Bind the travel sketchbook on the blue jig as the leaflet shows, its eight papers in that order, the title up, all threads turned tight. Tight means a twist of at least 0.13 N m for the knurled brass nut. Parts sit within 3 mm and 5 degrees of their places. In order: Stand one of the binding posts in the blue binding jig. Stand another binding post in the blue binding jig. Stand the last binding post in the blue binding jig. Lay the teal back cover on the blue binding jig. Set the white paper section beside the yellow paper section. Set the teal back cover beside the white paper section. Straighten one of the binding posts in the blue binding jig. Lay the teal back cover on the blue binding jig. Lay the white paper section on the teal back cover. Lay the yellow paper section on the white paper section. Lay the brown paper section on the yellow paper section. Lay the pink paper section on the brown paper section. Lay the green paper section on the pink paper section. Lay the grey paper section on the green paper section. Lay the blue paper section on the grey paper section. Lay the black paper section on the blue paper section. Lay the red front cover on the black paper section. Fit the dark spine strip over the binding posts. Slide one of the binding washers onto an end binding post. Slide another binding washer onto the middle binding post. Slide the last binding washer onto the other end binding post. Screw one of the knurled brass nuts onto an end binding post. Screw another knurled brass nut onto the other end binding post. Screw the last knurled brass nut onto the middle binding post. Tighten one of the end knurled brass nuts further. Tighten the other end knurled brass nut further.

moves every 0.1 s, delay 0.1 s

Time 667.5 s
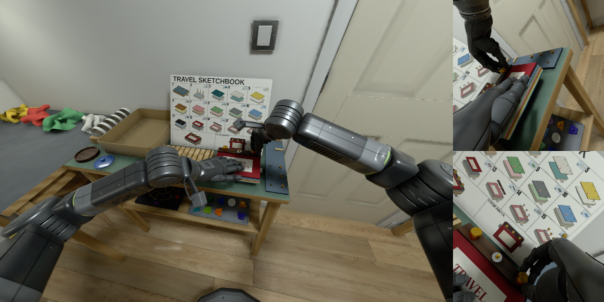C543 R528593351496600501497499600005t509537623i525562625m506551622r490543556l478542551e598562286 L495605319509599508423512438030t556396575i527357596m504347602r482355598l460377585e399586282 E504533

R497499499500478500500t503500500m500501500
R497499499501459500500t503499500i500502500m500503500
R498499499501446501500t505493501i500506500m500511502r500498502l500499502 Lm501520518
R498499499502445501500t506491501i499507500m501515503r500499503l500499503
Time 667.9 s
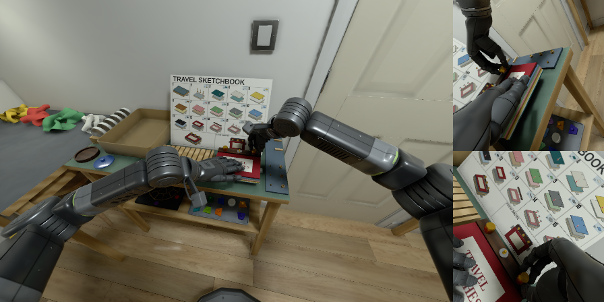C543 R528594351496600500465499594008t510535623i525564625m505552621r490543556l478542551e601562285 L495605319509599508423512438030t556396575i527357596m504347602r482355598l460377585e399586282 E504533

R498499499502445501500m501516504r500498507l501498506
R499500500503447501500t502497500i499500500m501512503
R500500501503446501500i500496500m500502501l500500503 Lm501520518
R501500500503444501500t500501500i500496500m500497500r500500502l500500502 Lm501520517
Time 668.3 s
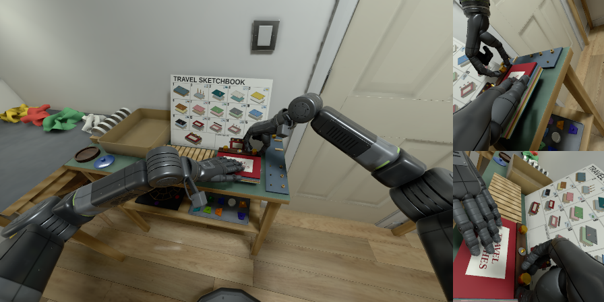C543 R527594351496600499413497548027t515528624i524569625m506570626r490540562l479539557e602565284 L495605319509599508423512438030t556396575i527357596m505346602r482355598l460377585e400586282 E504533

R500499499502455501500r500500502 Lm501521518
R500499499502475500500m500497500r500500502l501499502 Lm501520517
Rr500500502 Lm500521518
hold
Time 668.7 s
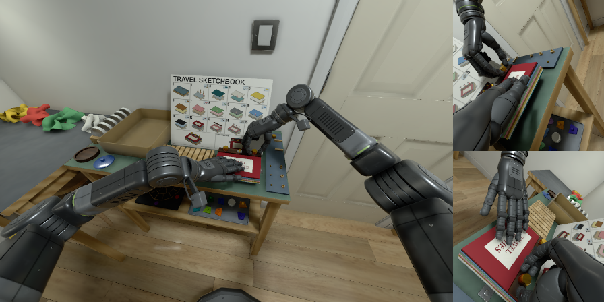C543 R528593350495600500400495501022t516528624i524565625m506566625r490540565l478539559e592565289 L495605319509599508423512438030t556396575i527357596m505346602r482355598l460377585e400586282 E504533

Rr500500501
hold
Ri500499500m500499500
Rt500504500i500495500m500495500
Ri500495500m500495500
Rt500504500i500494500m500495500
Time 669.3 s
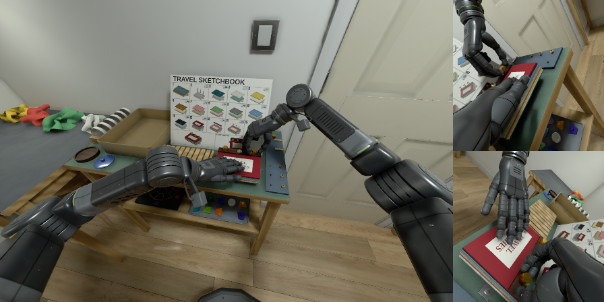C543 R528594350496600500400496501020t515529624i524564626m506564625r490540566l479539559e592565290 L495605319509599508423512438030t556396575i527357596m504346602r482355598l460377585e400586282 E504533

Rt499504500i500499499m500500499
Ri500500499
Rt500503499i499496499m500496499
Rt501510496i498491498m500491497r500500498l500501498
Rt502518493i498487496m499487495r500500497l501500497
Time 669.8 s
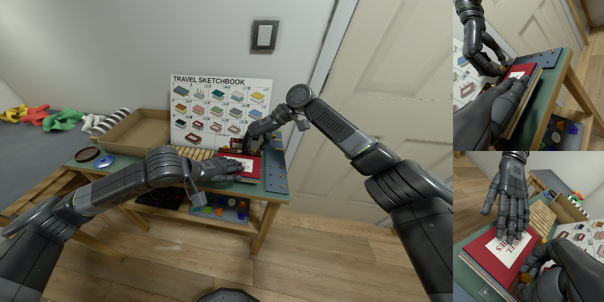C543 R528594350496600500400496501014t515533624i524562625m506563625r490540566l479539559e592565290 L495605319509599508423512438030t556396575i527357596m504346602r482355598l460377585e400586282 E504533

R501499500499512500500t502520492i498487495m499488494l501500497
R501499500498531500500i498488496m499489495r500500497l501501498e524500488
R501499499498546500500r500500497l501500498 Lm500521518
R501499499498553500500l500500498
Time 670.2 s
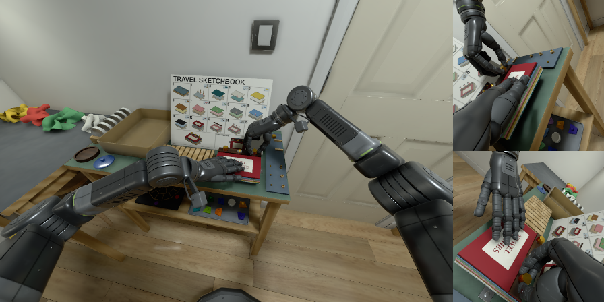C543 R528594350496600499402496517010t515535623i524559625m506560625r490540562l479539556e595565288 L495605319509599508423512438030t556396575i527357596m505346602r482355598l460377585e400586282 E504533

R501499500498554500500t505519493r500500497l500500498
R501499501498554500500t508519493m500487494l500500498
R501499501498555500500t511519493i497492497r500501497l500501498
R501498501498555500500
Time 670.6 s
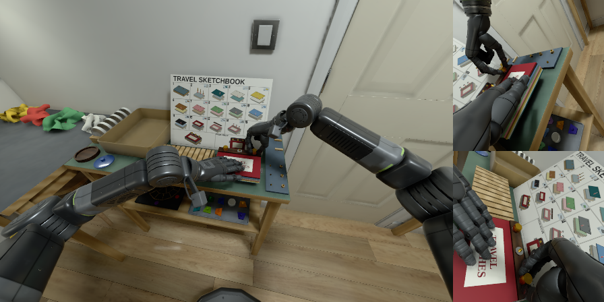C543 R527594350496600499434498575009t509536623i525557625m506561625r490540559l479540554e603563283 L495605319508599508423512438030t556396575i527357596m504346602r482355598l460377585e400586282 E504533

R502498501499542500500t513519493m499486494l500501498
R502498501500525499500
Rt514520493r500501499l500501499
hold
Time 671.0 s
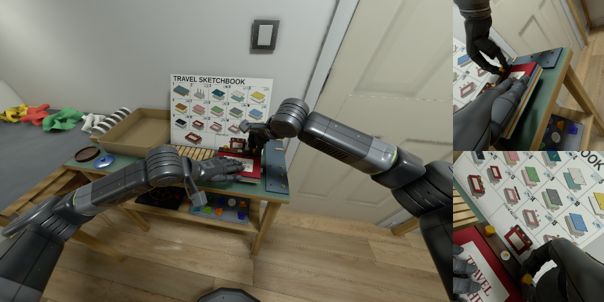C543 R527593350495600500482500598009t510535623i524557625m507561625r490541557l478541551e601561285 L495605319509599508423512438030t556396575i527357596m505346602r482355598l460377585e400586282 E504533

hold
R501499499500500500500i498490496r499501499
Lm500522518
hold
hold
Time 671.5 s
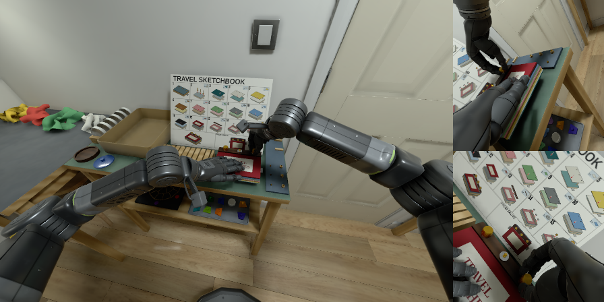C543 R527593350495600500483500599010t514535624i524557625m507561625r490542556l478542551e600561286 L495605319509599508423512438030t556396575i527357596m504347602r482355598l460377585e400586282 E504533

R500499499500500500500
hold
Lm500521518
hold
Rt509518493i498492497m499487495r500501500
R501499500t504508498i499496499m499494498
R502499500500501500500t500499500i500501500m500500499r500499500
R503499500t500499500m500501500r500499500
Rt500501500i500499500m500499500
R502499500500487500500t500501500i499499500m500499500
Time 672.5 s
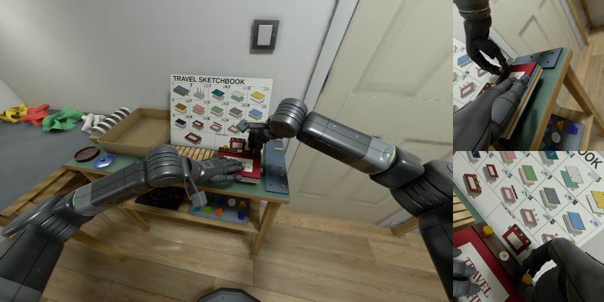C543 R527593350495600500483499599013t514533624i525559625m507563626r490542556l478542551e600561286 L495605319509599508423512438030t556396575i527357596m504347602r482355598l460377585e400586282 E504533

R502500500501468500500t500499500i499501500m500502500
R502500500502453500500t500496499i499504499m500505499
R502500500503448500500t500495499
R501499501503447501500t500497500i500502499m500502500
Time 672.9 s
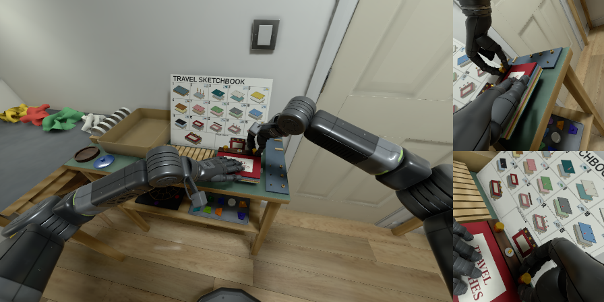C543 R527593350496600499452499588017t514532624i524562626m506564626r490542556l478542551e603562284 L495605319508599508423512438030t556396575i527357596m504347602r482355598l460377585e400586282 E504533

R500499501503446501500t500499500i500501499
R500499500503446501500t500501500m500499500
R499499499503447501500i500499500
R499499499502459501500i500500501r500499502l500499501
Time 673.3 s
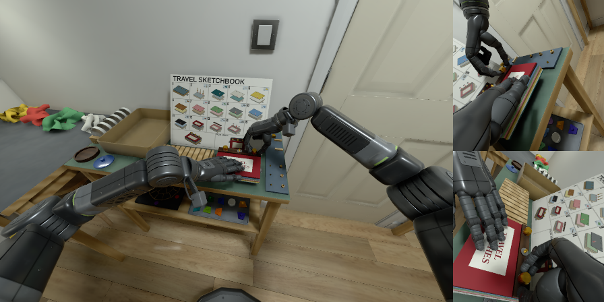C543 R528593350496600499407496537022t514529623i524564624m506567626r490542556l478542551e599565286 L495605319508599508423512438030t556396575i527357596m504347602r482355598l460377585e400586282 E504533

Rt501500501i500501501m500499500r500499504l500499503 Lm501521519
R500499500501494500500t501499501
Rr500499506l501499506
Rl501500504 Lm501521518
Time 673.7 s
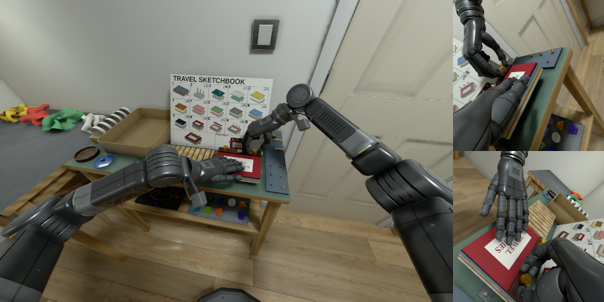C543 R527593350495600499400495502021t515529624i524565625m506566625r490541559l478541553e592565289 L495605319509599508423512438030t556396575i527357596m505346602r482355598l460377585e400586282 E504533

Rt500498500i499502500m500502500r500500504l500500503 Lm501521518
Rr500500502l500500502
Rr500500502 Lm501520517
Ri500501500
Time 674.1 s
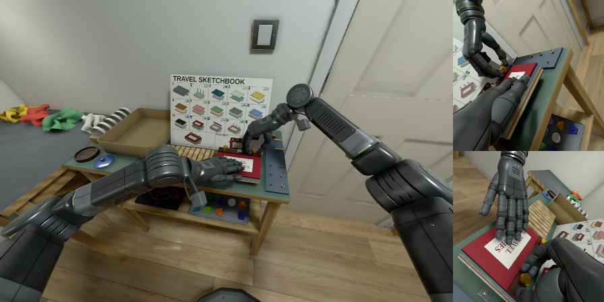C543 R527593350495600500400495502025t515527624i523567625m506567625r490540565l478540558e592565289 L495605319509599508423512438030t556396575i527357596m505347602r482355598l460377585e400586282 E504533

R501497499l501499501 Lm500520517
R501489499500500499500
R501481499
R500476500e498484503
R500479500
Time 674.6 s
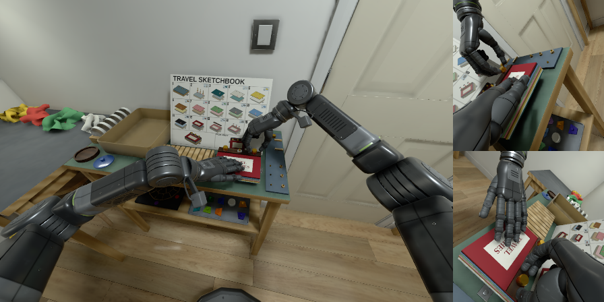C543 R528590350496600500400496502026t515527624i523567625m506567625r490540566l479539560e592563290 L495605319509599508423512438030t556396575i527357596m504347602r482355598l460377585e400586282 E504533

R500486499
hold
hold
R500499500
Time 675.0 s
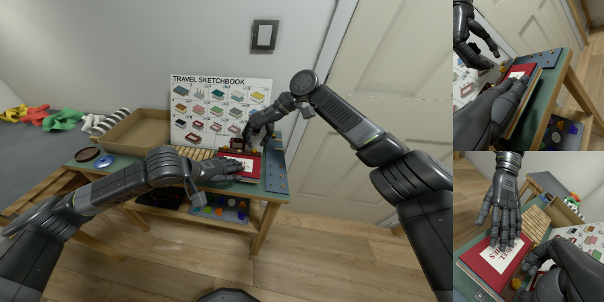C543 R528584350496600500400496502026t515527624i523567625m506567625r490540566l479539560e591559290 L495605319509599508423512438030t556396575i527357596m504347602r482355598l460377585e400586282 E504533

hold
R500498500 L498508498
Re501504503 Lm501521517e506503509
Re502508505 Le506507513
R500501499e503511506 L498509498e507511515
R500499500e503508505 L498509498e507508513
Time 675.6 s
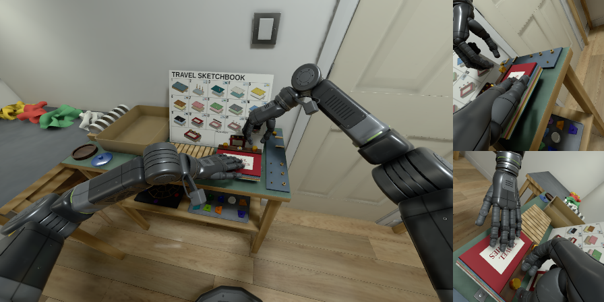C544 R527581349496600499400496502026t515527624i523567625m506567625r490540566l479539560e592557289 L494601317509599508423512438030t556396575i527357596m505346601r482355598l460377585e400584281 E504533

Lm500522519
hold
L498507498
R500500499 L498508498
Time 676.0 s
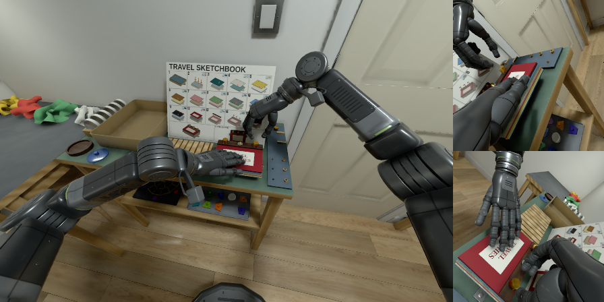C545 R527578347496600500400496502026t515527624i523567625m506567625r490540566l479539560e592556288 L494598315509599508423512438030t556396575i527357596m505347602r482355598l460377585e400583281 E504533

L498509498
hold
R504498502500502500500 Lm500521519
R516495509500508500500
R530494517500515500500
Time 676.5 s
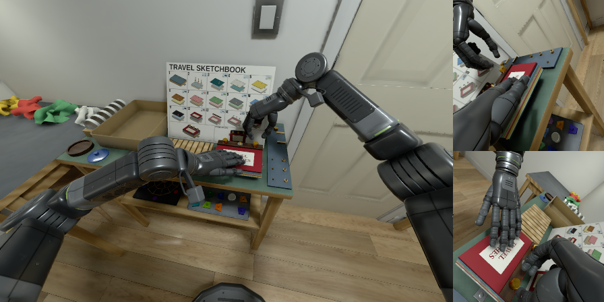C545 R527578347496600500400496502026t515527624i523567625m506567625r490540566l479539560e592556288 L494598315508599508423512438030t556396575i527357596m505346602r482355598l460377585e400583281 E504533

R541499524500521499500 Lm500521518
R546505528499525499500 Lm500522519
R548509529499526499500
R547510530499527499500 Lm500521518
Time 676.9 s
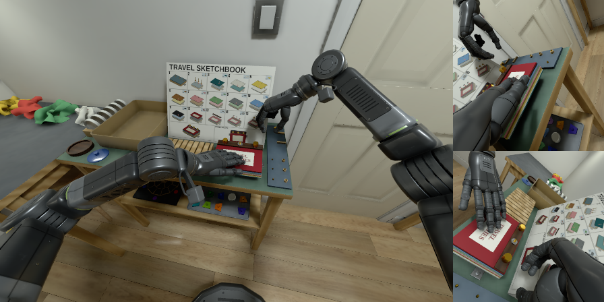C545 R541577355496600500404497527026t515527624i523567625m506567625r490540566l479539560e597555286 L494598315509599508423512438030t556396575i527357596m504346602r482355598l460377585e400583282 E504533

R543510532500527499500
R536512535500527499500e501496500
R524515538500527498500 Lm500521517
R511518542500527498500
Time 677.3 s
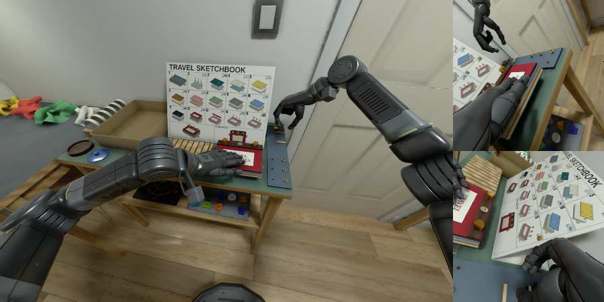C545 R557582367497600500419498558026t515527624i523567625m506567625r490540566l479539560e600555284 L494598315509599508423512438030t556396575i527357596m504347602r482355598l460377585e400583281 E504533

R496520544500527498500
R488521540500523499500
R487522530500517499500
R492518518501510499500 Lm500521518
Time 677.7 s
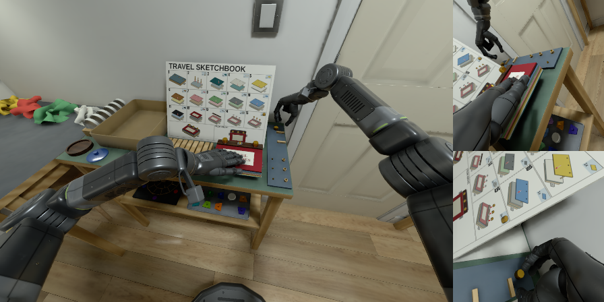C545 R559589383499600499443500582026t515527624i523567625m506567625r490540566l479539560e589553290 L494598314509599508423512438030t556396575i527357596m504347602r482355598l460377585e400583281 E504533

R496511508
hold
hold
hold
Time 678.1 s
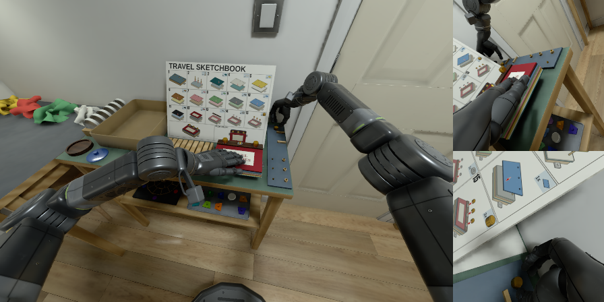C545 R557594388499600500451500587026t515527624i523567625m506567625r490540566l479539560e583554292 L494598314508599508423512438030t556396575i527357596m504347602r482355598l460377585e400583281 E504533

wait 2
R499499499
R499498498
Lm500521519
R500499499
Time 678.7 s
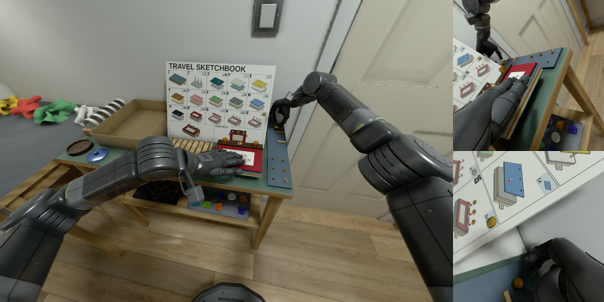C545 R557594388499600500451500587026t515527624i523567625m506567625r490540566l479539560e584554292 L494598314508599508423512438030t556396575i527357596m504347601r482355598l460377585e400583281 E504533

hold
hold
R500505499500501500500
R500512498 Lm500521518
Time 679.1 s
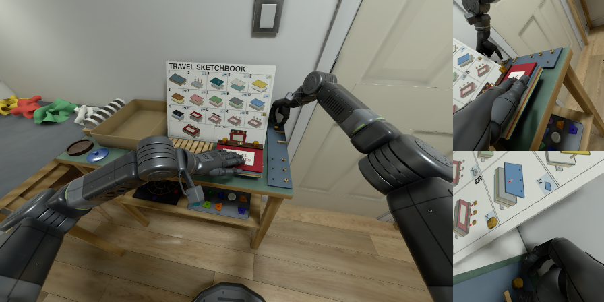C545 R557594388500600500451500587026t515527624i523567625m506567625r490540566l479539560e584554292 L494598314509599508423512438030t556396575i527357596m504346602r482355598l460377585e400583281 E504533

R501517498
R501515498t500502500i500497500m500497500
R500509499t500504500i500495500m500495500
Rm500495500 Lm501521518
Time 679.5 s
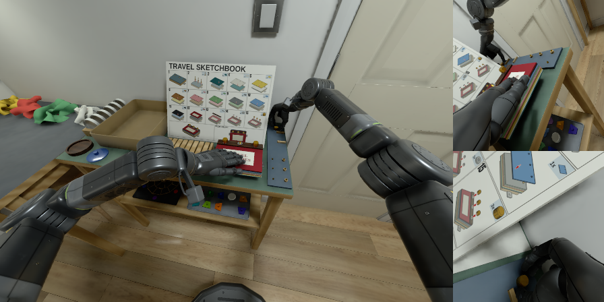C545 R557598387499600500451500587025t515527624i523567625m506567625r490540566l479539560e585557291 L494598314509599508423512438030t556396575i527357596m504347602r482355598l460377585e400583281 E504533

Rt500504500i500495500m500495500
Rt501504500i500495500m500495500 Lm501521518
Rt501505500i500495500m500494500
Ri500495500m500494500
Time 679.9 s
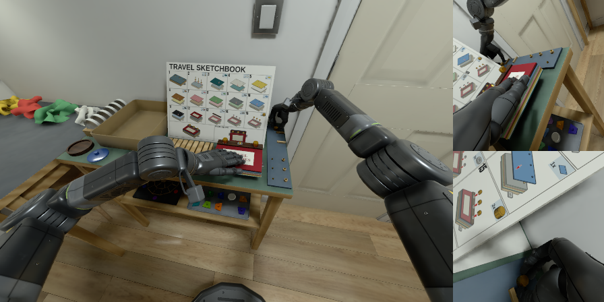C545 R557598388500600500452500587017t514528624i524560625m506561626r490540566l479539560e584557292 L494598315508599508423512438030t556396575i527357596m504347602r482355598l460377585e400583282 E504533

R500507500t501506500i500495500m500494500
Rt500507500i500495500m500494500 Lm501521517
Rt501508500i500494500m500497500
Rt501506498i500499499m500498498
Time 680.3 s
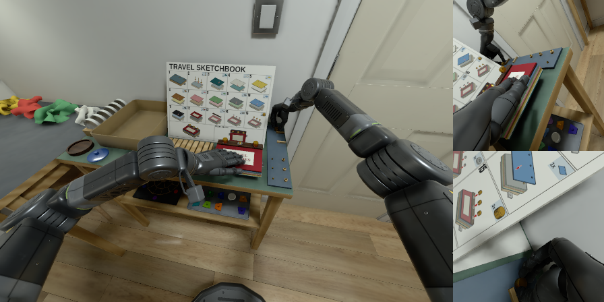C545 R557598388500600500451500587010t514529625i524554626m507554626r490540566l479539560e584557292 L494598315508599508423512438030t556396575i527357596m504347602r482355598l460377585e400583282 E504533

Rt501511497i499498498m499496497r500501499l500500499
R500507500r500500497l500500497
R500502500t501513497i499498499m499495498 Lm501522519
R500494498500499500500i500498500r500500497
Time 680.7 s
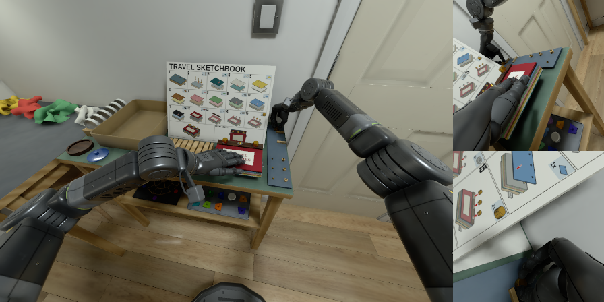C545 R557598388500600500451500587008t514530625i523552625m506554625r490540565l479539558e584557292 L494598315508599508423512438030t556396575i527357596m504346601r482355598l460377585e400583282 E504533

R499485486500494500500m500494498r500500497l500501498
R497477472501488500500e533496486 L498509498
R497474457501483500500i500498499r500501498l500501498e543497480
R496476449500480500500e541499478
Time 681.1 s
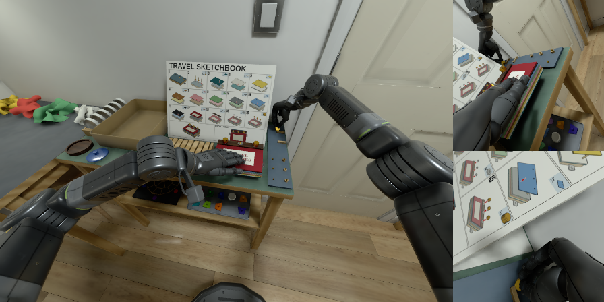C545 R556594383500600500446500584000t515540623i523551625m506550624r490540561l478540555e590556289 L494598314509599508423512438030t556396575i527357596m506346601r482355598l460377585e400582281 E504533

R495478448499479500500t501504499i499497499m500498499r500501498l500501498e535501479
R495486465499485500500t501505499m500497499r500501498
R497493484t501506498i499497499r500501498l500501498
Rt501507498i499496499m500496499r500501498
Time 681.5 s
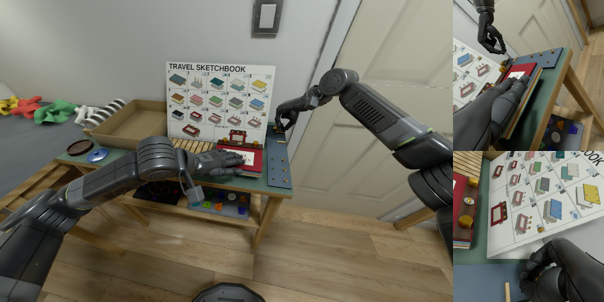C545 R555586365501600501427500568000t515541623i523550624m506549624r490541559l478541553e604556282 L494598315508599508423512438030t556396575i527357596m504346601r482355598l460377585e400583282 E504533

Rt501506498r500501498l500501498
R500499499500500500500t500499500i500499500m500499500 Lm500522519
R500498499t499500500i500499500r500500501l501499501 L498508498
R500498499t500501500e501502501 Le506501508
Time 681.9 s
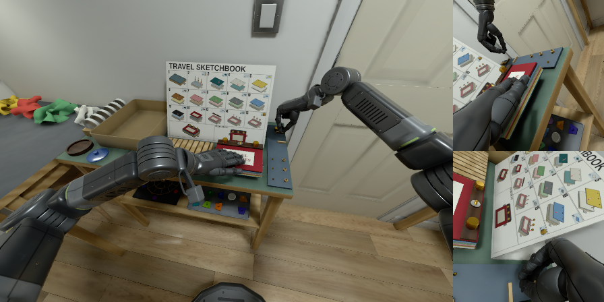C545 R554586365500600500426500567000t516540623i523550625m506548625r490542557l478542551e604556282 L494598314509599508423512438030t556396575i527357596m505347602r482355598l460377585e400583281 E504533

Rr500499503l501499503e502505503 L498508498m500522519e507505511
R500499499e503509505 Le508508515
R500498500i500498499e504511506 Lm500522519e508510517
R500497500m500500499e504513507 L498507498e509511520
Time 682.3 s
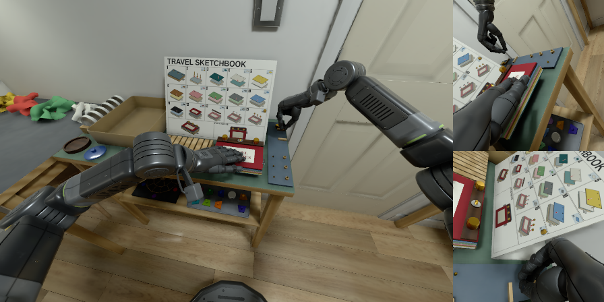C546 R554582362500600500426500567000t515539624i523550625m506549625r490541560l479541554e605554280 L494594313508599508423512438030t556396575i527357596m504346602r482355598l460377585e400581281 E504533

Re504515508 Le511513523
R500497499e505517509 Le512514525
Ri499499500e504517510 Le513514527
Re504518511 Le514514528
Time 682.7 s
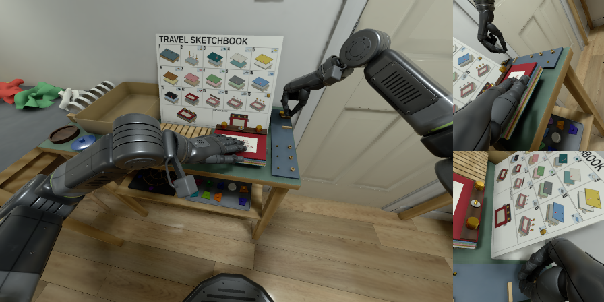C549 R554571356500600500426500567000t515540624i524549625m506549624r490541560l479541554e606549277 L493583306509599508423512438030t556396575i527357596m505346602r482355598l460377585e401576281 E504533

R499499499e503518511 Le515513528
Re502518511 L499507498e515512527
Re501517511 Le515510525
R500499500e501515510 L499508497m499523519e514509523
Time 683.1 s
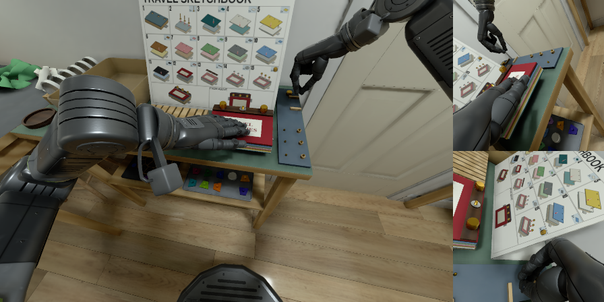C554 R553557348500600500426500567000t515540624i523550625m506549624r490541560l479541554e607541272 L493569297509599508423512437030t556396575i527357596m505346602r482355598l460377585e404567281 E504533

R500500500e500513509 Le513507520
R500501500e500511507 L498509498e511505516
Re500508505 Le509503512
hold
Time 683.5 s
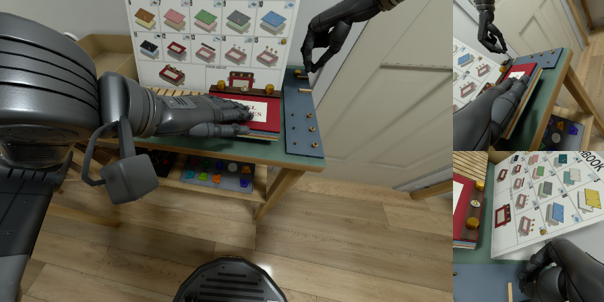C557 R553546341500600500426500567000t515540624i523550625m506549624r490541560l479541554e607536269 L492559291509599509423512437030t556396575i527357596m504346602r482355598l460377585e406560281 E504533

hold
L498508498
hold
hold
